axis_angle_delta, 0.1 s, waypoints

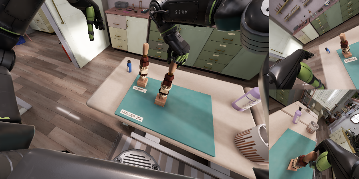R 510 -110 350, 0 -1 -100, -46 -89 1, 16, tips 15 26 124, 15 68 125, 7 44 64, -9 41 57, -21 41 52. L 533 248 456, 0 0 -100, -100 0 0, 96, tips 15 12 123, 21 -106 124, 4 -106 125, -13 -107 122, -28 -104 102. Camera 99 14 629, 62 10 -78, 16 -99 0

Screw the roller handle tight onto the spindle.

right position: 0.0 0.2 -0.2; rotation: 0.10 0.02 -1.00 5.3; gripper: 2.0; thumb: 0.0 -0.4 0.0; index: 0.0 0.4 0.0; middle: 0.0 0.0 0.1; ring: 0.0 0.0 0.0; little: 0.0 0.0 0.0
left position: 0.0 0.0 0.0
